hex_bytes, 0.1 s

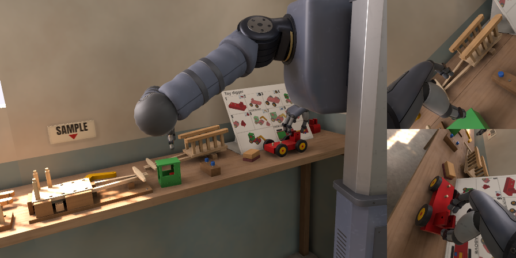R 421 357 1297, -5 98 21, -98 0 -21, 45, tips 15 17 124, 23 77 125, 6 77 126, -10 40 66, -22 39 59. L -101 310 1090, 11 99 9, 8 8 -99, 80, tips 15 2 124, 23 -93 126, 7 -94 126, -10 -40 66, -22 -39 60. Base. Camera 443, -2 24 97, 100 7 0

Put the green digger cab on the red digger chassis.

79D77E7378038468318798008008008008008008008008008008008008008008007E88B87FA7DF81B75F3BE8017C08077FF8108047FF8247FF8008008008108007F1800800800
